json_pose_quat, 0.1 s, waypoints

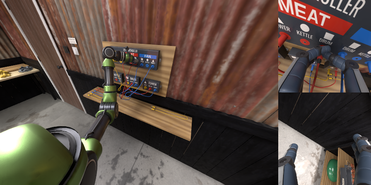R 383 -244 737, 85 -24 -47, 23 -63 74, 126, tips 0 -75 146, 12 74 147, -12 74 147. L 758 414 1287, 85 -1 -52, 12 -97 22, 0, tips 0 2 139, 12 5 141, -12 -15 148. Base. Head 27 34. Camera 111 42 1515, 73 38 -57, 46 -89 0
{"right": {"position": [0.383, -0.244, 0.737], "rotation": [0.307, 0.803, 0.300, 0.414], "gripper": 0.126, "thumb": [0.000, -0.075, 0.146], "index": [0.012, 0.074, 0.147], "middle": [-0.012, 0.074, 0.147]}, "left": {"position": [0.758, 0.414, 1.287], "rotation": [0.069, 0.865, 0.107, 0.485], "gripper": 0.000, "thumb": [0.000, 0.002, 0.139], "index": [0.012, 0.005, 0.141], "middle": [-0.012, -0.015, 0.148]}, "base": [0.000, 0.000, 0.000], "head": [0.478, 0.600]}

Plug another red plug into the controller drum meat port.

{"right": {"position": [0.383, -0.244, 0.738], "rotation": [0.305, 0.803, 0.302, 0.415]}, "left": {"position": [0.760, 0.415, 1.288], "rotation": [0.068, 0.863, 0.105, 0.489], "thumb": [0.000, -0.019, 0.126], "index": [0.012, 0.018, 0.132], "middle": [-0.012, 0.018, 0.130]}, "base": [0.000, 0.000, 0.001], "head": [0.479, 0.603]}
